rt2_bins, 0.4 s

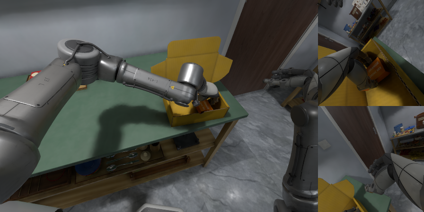R 591 -332 225, 65 59 -48, 67 -74 -1, 37, tips 14 24 134, 25 77 135, 6 78 136, -11 78 131. L 618 -138 35, 23 8 -97, -33 94 0, 51, tips 13 -17 134, 25 -84 135, 7 -85 136, -11 -81 131. Base. Camera 132 8 562, 64 8 -76, 12 -99 0

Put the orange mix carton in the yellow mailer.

0 128 128 128 128 128 128 162 128 128 128 128 128 128 128 128 128 128 128 128 128 128 124 128 128 128 167 128 128 128 128 128 128 128 128 128 129 127 129 128 128 128
